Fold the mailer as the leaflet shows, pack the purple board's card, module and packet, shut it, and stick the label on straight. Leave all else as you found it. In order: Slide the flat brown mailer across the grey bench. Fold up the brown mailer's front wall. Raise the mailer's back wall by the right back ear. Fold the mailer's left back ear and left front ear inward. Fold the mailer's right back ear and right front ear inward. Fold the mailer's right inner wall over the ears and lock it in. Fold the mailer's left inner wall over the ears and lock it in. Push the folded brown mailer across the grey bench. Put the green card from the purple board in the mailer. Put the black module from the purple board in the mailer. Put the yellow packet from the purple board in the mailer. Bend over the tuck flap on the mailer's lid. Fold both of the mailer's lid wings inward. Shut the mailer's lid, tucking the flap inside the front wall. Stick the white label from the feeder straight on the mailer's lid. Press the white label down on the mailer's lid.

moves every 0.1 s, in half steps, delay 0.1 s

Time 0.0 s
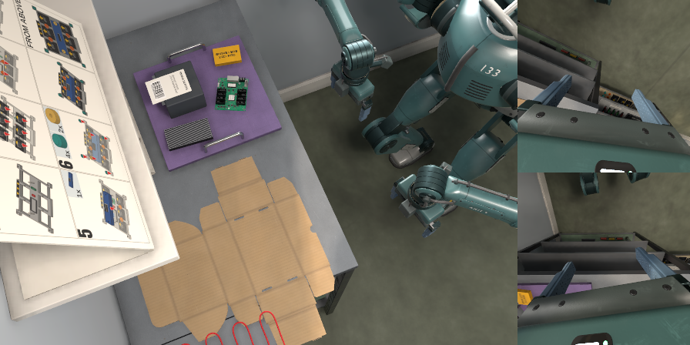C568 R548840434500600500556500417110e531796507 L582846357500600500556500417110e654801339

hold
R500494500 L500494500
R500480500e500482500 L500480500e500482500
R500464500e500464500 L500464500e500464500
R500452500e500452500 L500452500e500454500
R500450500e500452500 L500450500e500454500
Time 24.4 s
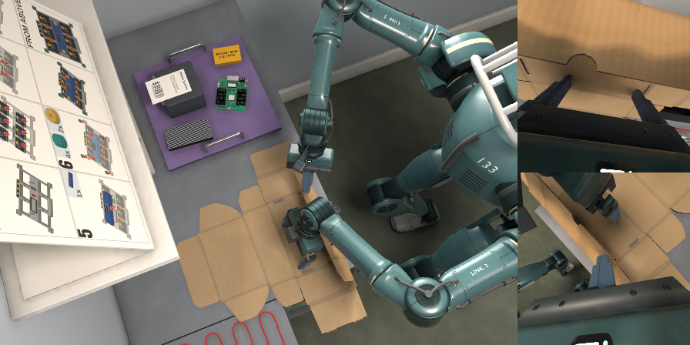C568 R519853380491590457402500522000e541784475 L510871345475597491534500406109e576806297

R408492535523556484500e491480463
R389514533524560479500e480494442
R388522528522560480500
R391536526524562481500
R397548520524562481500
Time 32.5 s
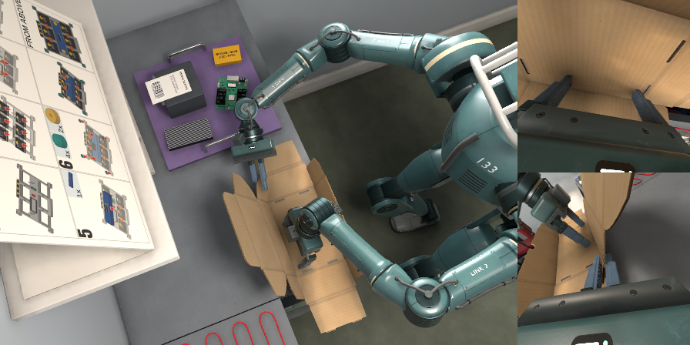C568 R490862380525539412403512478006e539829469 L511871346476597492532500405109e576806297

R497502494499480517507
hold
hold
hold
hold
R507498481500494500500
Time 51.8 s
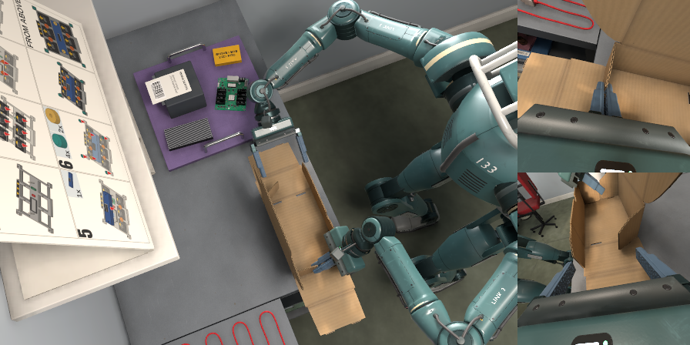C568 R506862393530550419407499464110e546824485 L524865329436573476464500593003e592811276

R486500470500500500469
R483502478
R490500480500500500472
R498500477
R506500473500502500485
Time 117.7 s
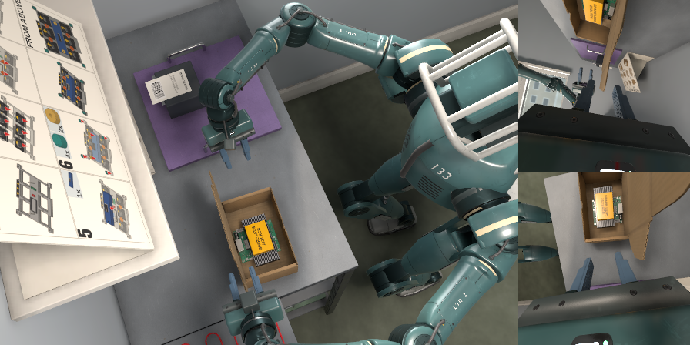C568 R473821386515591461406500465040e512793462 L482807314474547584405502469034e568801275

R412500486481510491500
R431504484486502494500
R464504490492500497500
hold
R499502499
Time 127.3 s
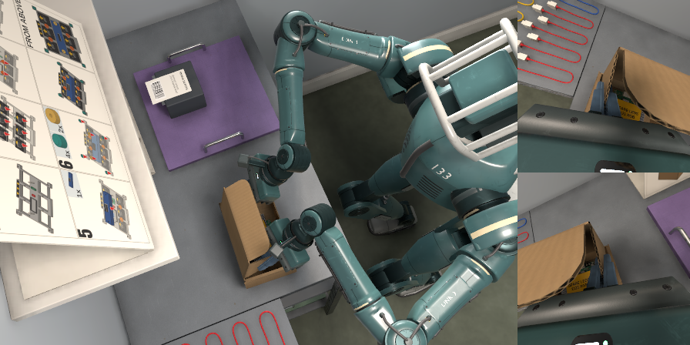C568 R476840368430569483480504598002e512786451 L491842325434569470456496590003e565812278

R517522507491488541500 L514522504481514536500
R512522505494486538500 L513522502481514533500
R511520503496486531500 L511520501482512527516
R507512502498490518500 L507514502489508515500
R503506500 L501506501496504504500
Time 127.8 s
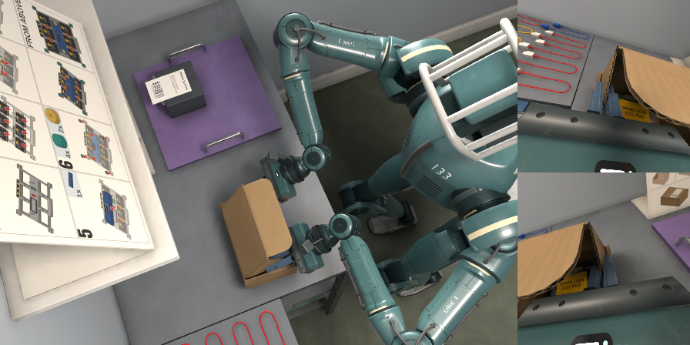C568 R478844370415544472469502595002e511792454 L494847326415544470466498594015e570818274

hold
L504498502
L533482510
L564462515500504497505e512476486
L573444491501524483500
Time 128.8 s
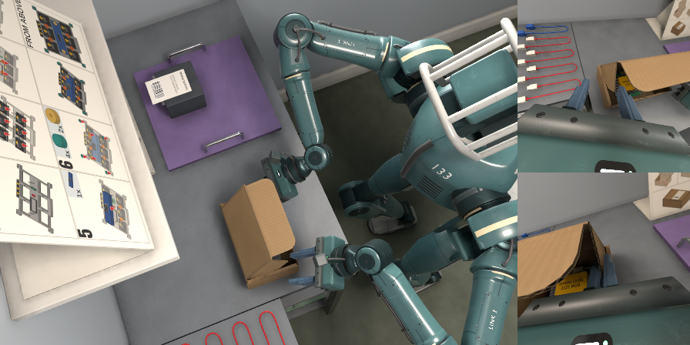C568 R479844370415544471468502595002e511792454 L508827320429570512520503598059e595803259

L471448513492578464523
L467460532492582459500
L463476549494580457500
L461492562498572459500
L461504565498564462500
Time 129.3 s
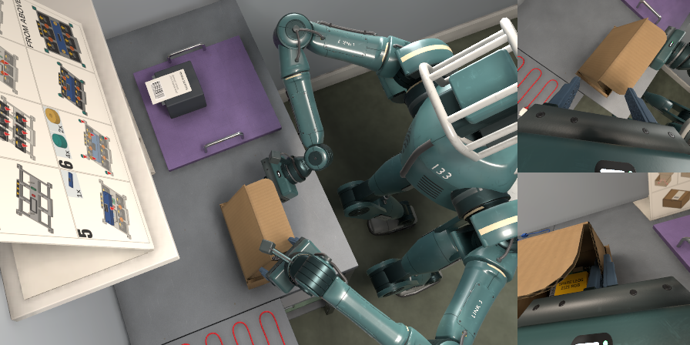C568 R479844370415544471468502595002e511792454 L499818329479588542577489563082e572796272

L464512562498556464500
L466518561497548470500
L472526552498534477500
L481538541499518490500
L489536526
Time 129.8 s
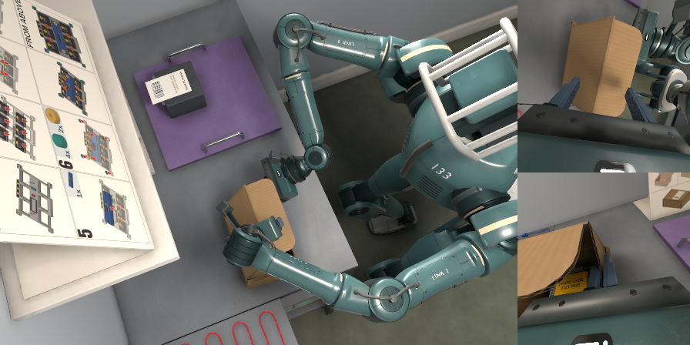C568 R479844370415544471468502595002e511791454 L491823344516589542590469531082e551795299

L494520511
hold
L499500499500500500500
hold
hold
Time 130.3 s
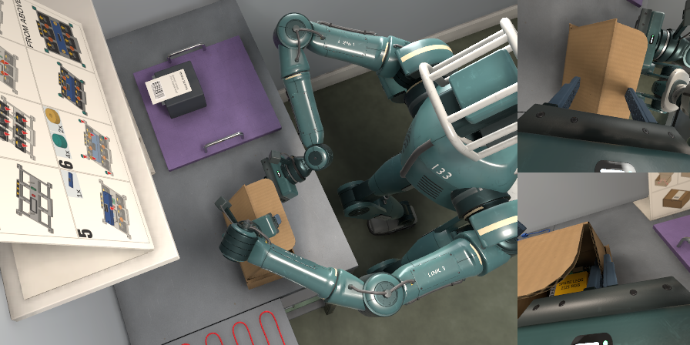C568 R479844370415544471468502595002e511792454 L491826345516590541590470530082e551796300

L503516497500498500500
L509530495500496497504
L507542493502498490500
R497502500501502499516 L504540496507500483500
L501528501505500488500
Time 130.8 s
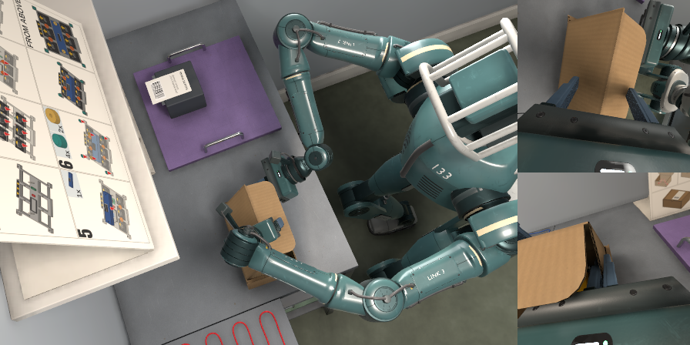C568 R479845370415544471469501595007e511792454 L492832344521587544588463531087e550800299

L500518500
R499494499
R504492502 L500510500499500501500
R533476513e507478510
R562458530499500493506e514464528
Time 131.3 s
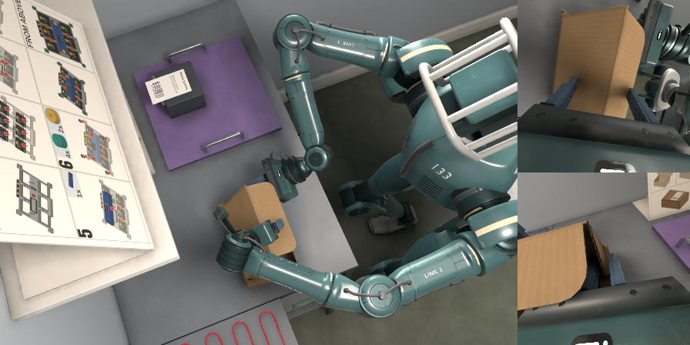C568 R481844371414544472469500595018e511791454 L492833344524586545586459530088e550801300

R548442565505498479500e535452584
R507448591515496460509e554458626 L499506501498500504496
R465442575520498447500e547482606 L499514501494500511500
R441438539520500442500e519502545 L499524501492500518500
R434440516520498439500e498496491 L499528499492500524489
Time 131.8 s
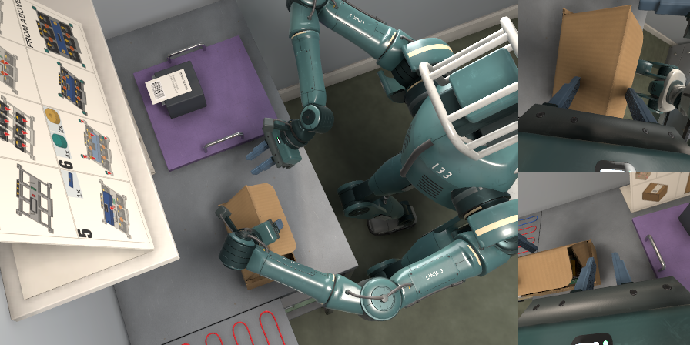C568 R481828387435573478468500595030e520783474 L492836345518589542589467532083e551802296

R436444507519498443500 L500524497490500528500
R442448498518500449500 L504522499489500529500
R446450497518500454500 L504522499489500529489
R449456497516500458500 L501522499489500529500
R456462499512500465500 L503526500489500529490e526500466
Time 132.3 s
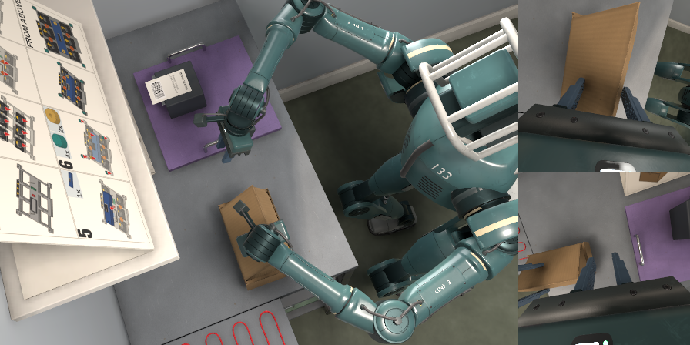C568 R466815387475597491466500594030e516778457 L493841345494594534594494534063e558803286

R475478499507500481500 L503528500487500533490e530498465
L506528500488500532500
L504518502492500518500
hold
L499504499
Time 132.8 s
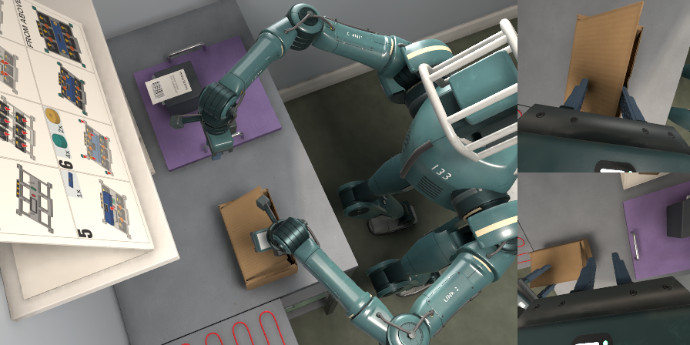C568 R463812387484599494466501594030e515778449 L494845345474593526593517533054e563802280

hold
hold
hold
R497502500
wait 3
R476512524518500505500 L501514499497500511504
R451524553536498510500 L507520502493498519503
R434534570549496515500 L512520505495500510500
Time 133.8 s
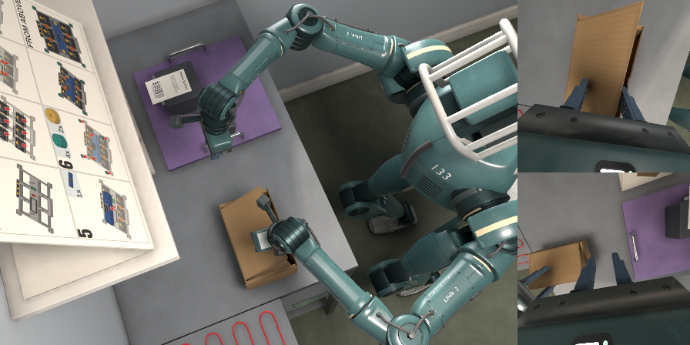C568 R460813391481598502466492594030e515778447 L494846345469592525592522533059e564803278

R425536578554494518500 L515516505502500496500
R421538582558496520500 L517514507505500485500
R422538581560496524500 L512512505508500479509
R422540581562498530500e494518476 L508514503510500475500
R422542584563498537500 L508516503508500474521
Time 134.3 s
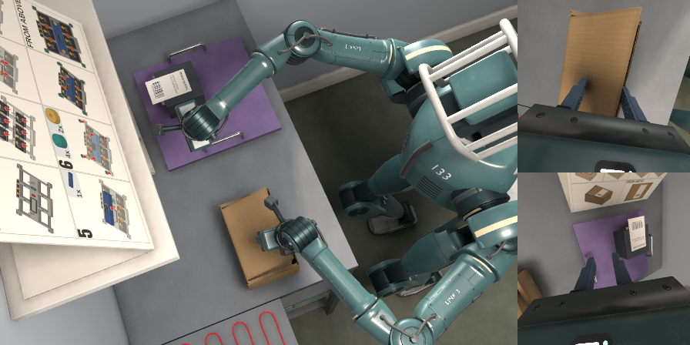C568 R440823411464581547470443576030e513782438 L497849346474593527593516534066e564804279

R424546580564498542500 L511516503507500478500
R428554576563498543500e481578485 L514514506505500482514
R442560561553498538500e481596491 L514512506505500485500
R458568549542498532500e484598488 L510514505505500488500
R473562533529498523500 L508514503
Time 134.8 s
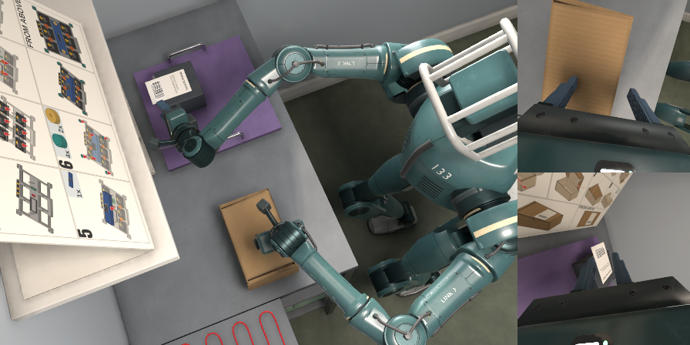C568 R423836430445531577496406535030e508801434 L500851347489594532594499535091e562806280

R483552520519498515500 L507514502502500493500
R491528511510498508500 L503512500
L503514500
L503512500502500496500
R500502500 L501506499502500496460
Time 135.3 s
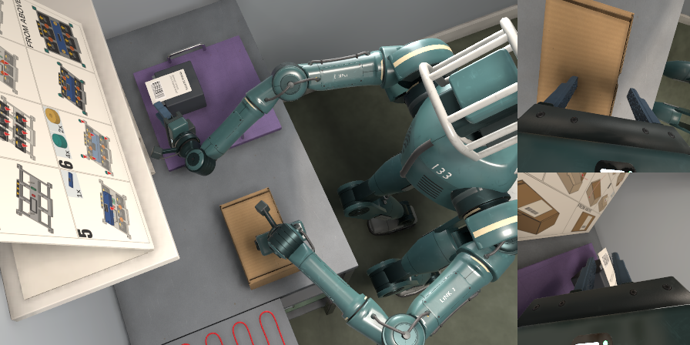C568 R420844434442516580505403523030e508809432 L501853347491594533594497535091e562807280

L497472497500492494460
L493436493499478493460
L477426483496448493460
R500500500 L466448471495422491460
L457464464493408490460
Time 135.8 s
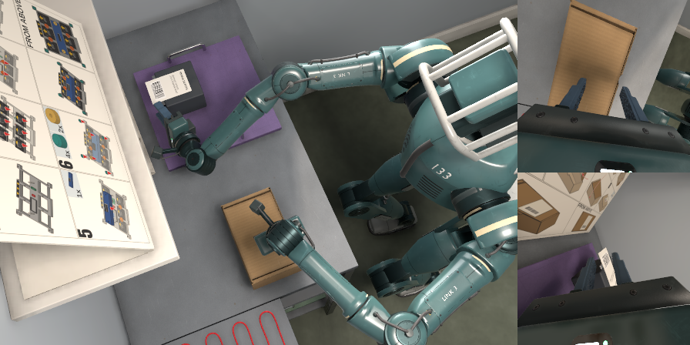C568 R420845434442516580505403523030e508808432 L498842345487595529581494558053e562799282

L457466461492406491460
L458466462492404491460
L458468465492406491500
L461472468492412491500
L465474470492420491500
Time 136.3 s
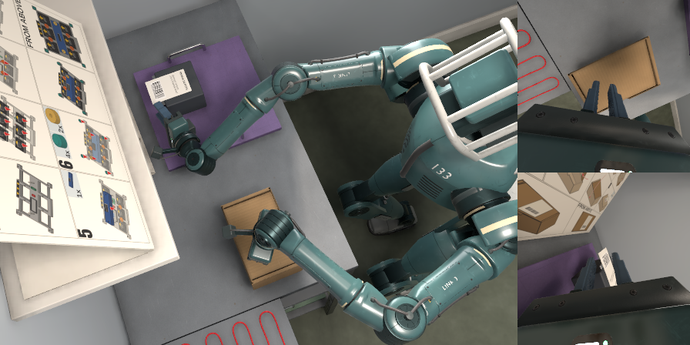C568 R420845434442516580505403523030e508809432 L486833335480598507510495599008e557790290

L472478474495434494500
L480482481494450497500
L488490489496472498500
hold
hold
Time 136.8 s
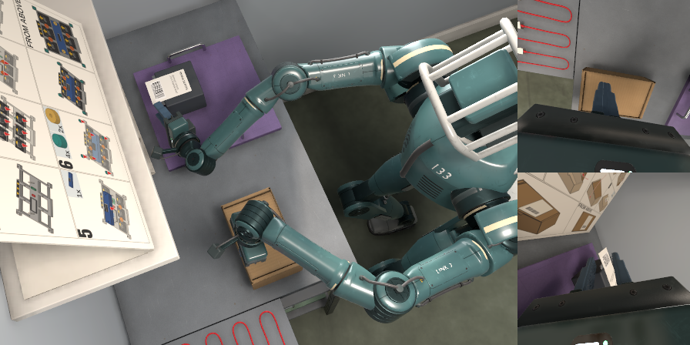C568 R420845434442516580505403523030e508809432 L480829330484599494465500594000e554786298

hold
R492502512
R483504526
R481506533
R481506533
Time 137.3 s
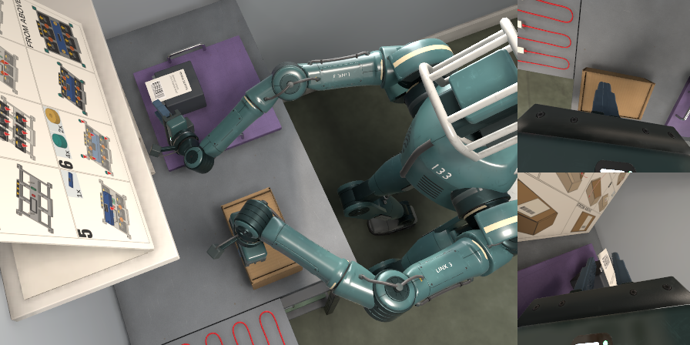C568 R418845438442516580505403523030e508810433 L480829330484599494466500594000e554786298

R481506530
R482504527500500500470
R489502518
hold
hold
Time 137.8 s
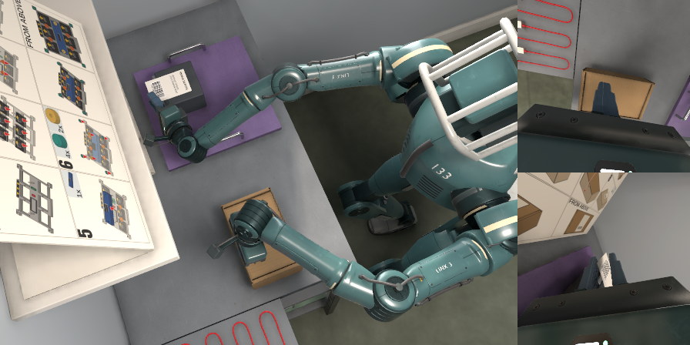C568 R414846444442516580505403523012e508812434 L480829330484598494466500594000e554786298

R500500500
hold
R497498500
R489482497
R478458490500498500500
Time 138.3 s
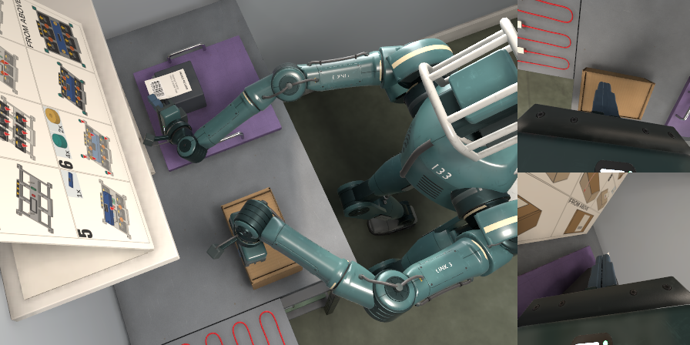C568 R414846444442516580505403523000e508813433 L481829330484598494466500594000e554786298

R480428475493490493500
R489414461487478482500
R504432445478464469500
R517468426470450455500
R526486409466438447500
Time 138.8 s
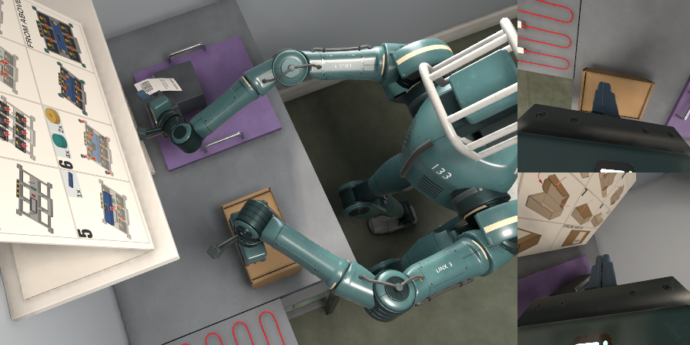C568 R411830434432535565484407534000e509794444 L481829330484599494466500594000e554786298

R535488398465428443500
R549490394473418443500
R566492394488408451500
R580496398498402459500
R587498400503398465500
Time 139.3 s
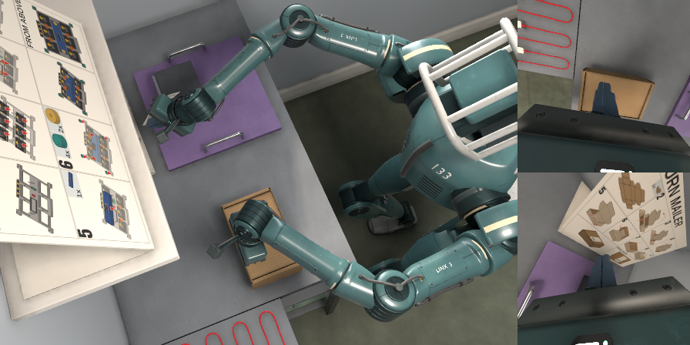C568 R424827408435576504425435514000e513787460 L480829330484599494466500594000e554786298

R590498403503398473500
R594502404497398484500
R597506404488398495500
R598510409476400506500
R602512410470400511500
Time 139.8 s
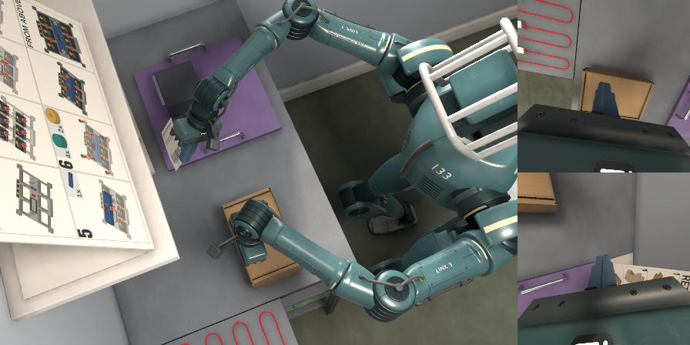C568 R448826383467582454437444446000e514794467 L481829330484599494466500594000e554786298

R604512412467400514500
R608514419460404509500
R613522431450408502500
R615530448448416493500e495592480
R611534462447426486500
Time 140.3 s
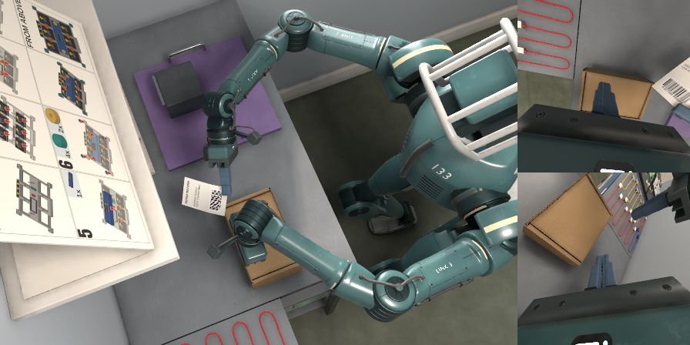C568 R476829363518556419496418442000e512814466 L481829330484598494466500594000e554786298

R596528472453438483500
R577524481461452487500
R552514488474468492500
R524508494
R506502497499496499500
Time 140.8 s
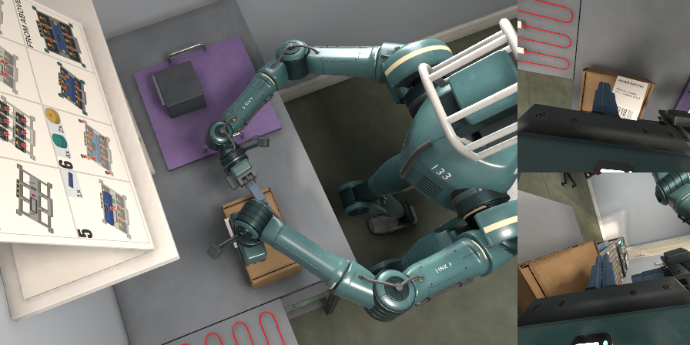C568 R496835357558524422505404474000e512829458 L480829330484599494466500594000e554786298

hold
hold
R505518512 L502516514500498500500
R510534523500498500500 L504530529500496500500
R510538523 L506544540500496500500
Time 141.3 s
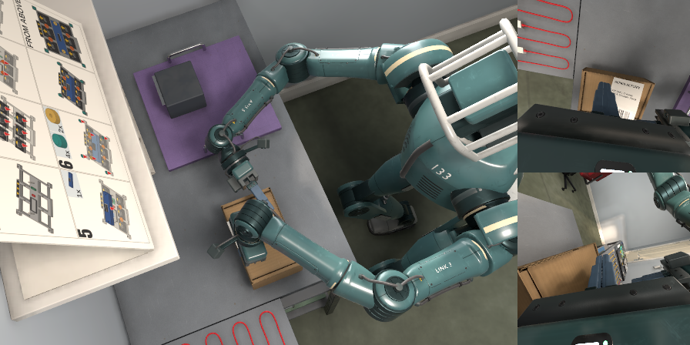C568 R497837358558525423505404473000e513831460 L481831332484599494465500594000e554788298

R506534513 L506548540500496500500
R505532506 L506552530e493512507
R504528507 L503552521500498500500e494516503
R503520506 L502550511e494520500
R501514501 L501546504
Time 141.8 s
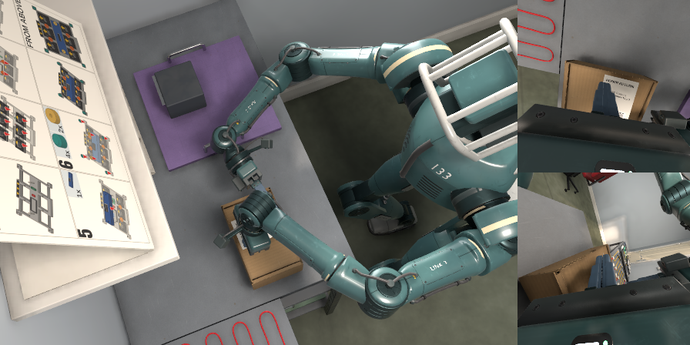C568 R499845362559524423505404474000e515834462 L482844340484599493462500593000e551792300

R500508500 L500538500
L500532500
L500526500
L500522500
L499516499
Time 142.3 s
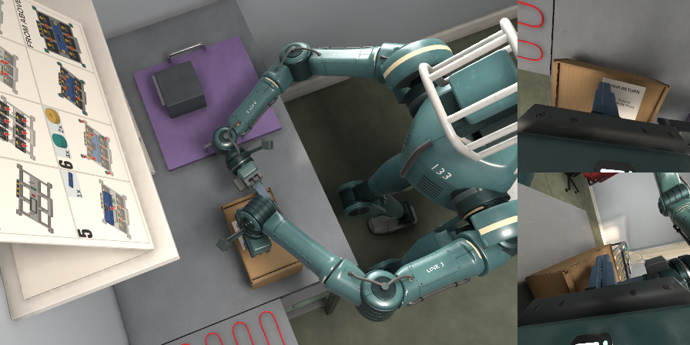C568 R499847362559524423506404474000e515835462 L482853340484599493462500593000e551796299

L500512497
L500514497
hold
hold
R500500500500500500512 L500512497
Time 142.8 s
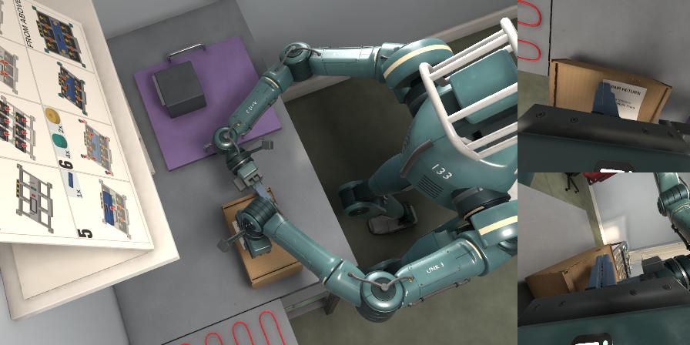C568 R499847362559525423506404474000e515835462 L482853340484598494462500593000e551796299

R497498503500504500500 L500510497
R486490518500522494500
R478484533502542490497
R498490540502558487500e552488617
R525500537502568487500 L497508494
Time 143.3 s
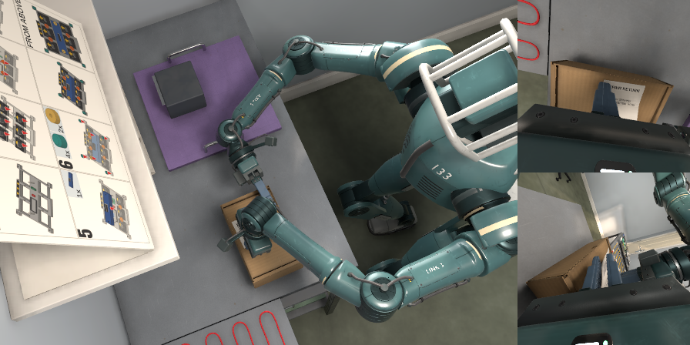C568 R496845366542523412496404473008e521834477 L482853341484599494463499593000e551796299

R546516518504568486500 L499498496
R550524501502566487500 L499484496499498499514
R537520488499548490500e517466533 L499480501
R521508484497528494500e494472503 L495486510
R508508476499516496500 L494496514
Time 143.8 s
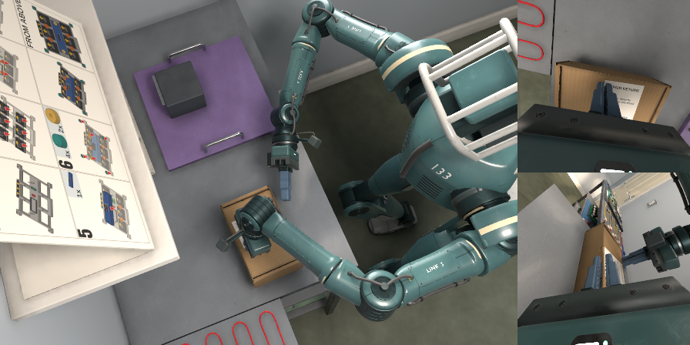C568 R506849368495523403473406479008e530826493 L482851341485599493462500592012e551795300

R504510475499512496500 L494500514
R505510476499510496500 L495500515
R504512480500512497500 L495500515
R501516480501514499500e462430448 L492502518501500501514e498500510
R500522476503520497500e461444436 L489506526e492506521
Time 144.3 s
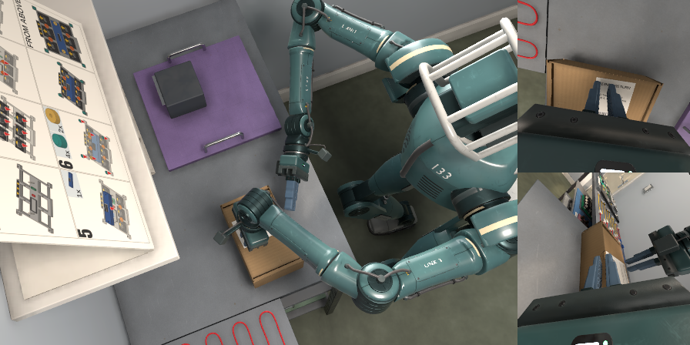C568 R507852362485522404468407483008e520809483 L481850345485599493462500592014e549795304

R498524474502518496500e466466439 L489512526500500500518
R492518485503512497500e481484461 L493516517
R489506494 L497516503
L500514500
R499502499 L508510503
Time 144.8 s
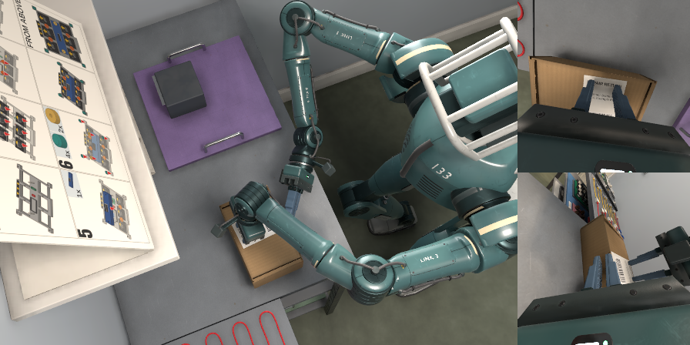C568 R506855357475524406465407485008e515805474 L479853349484599494462500592034e547796307

L529510511
L547512519
L557512524
L557512524
L557512524
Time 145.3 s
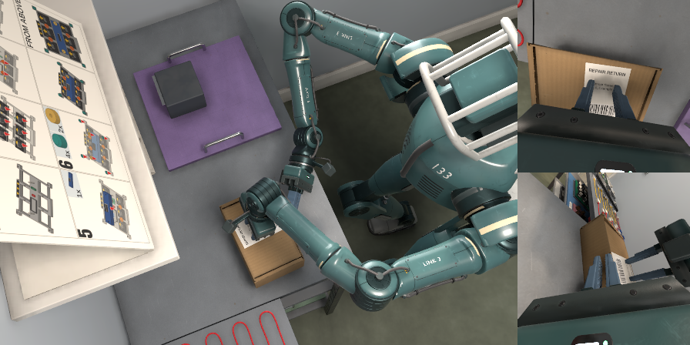C568 R507856358476524406465408485008e515805475 L487853352482598493462500592034e550795303

L558512523502500496500
L557512524
R501490504506500500522 L549498518
R519470521519500497500 L528464507
R528450534529500493500e527380506 L513430488501500499506
